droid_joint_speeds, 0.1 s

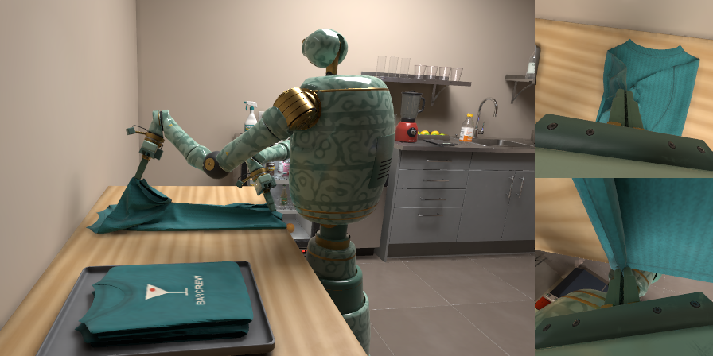R joints 58 5 -90 94 117 -99 69, 217 78 61, -56 13 -82, 60 -62 -51, 3. L joints 51 12 -6 75 44 -145 90, 584 388 177, 10 43 -90, 68 -69 -25, 2. Torso joints 345. Base. Camera -522 1274 523, 53 -82 -24, -83 -55 5

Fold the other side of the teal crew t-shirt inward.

[-0.11, 0.06, 0.07, -0.12, 0.04, 0.03, -0.27, 1.00, 0.17, -0.04, -0.60, -0.68, -0.36, 0.88, -0.05, 1.00, 0.000, 0.000, 0.000, 0.00]
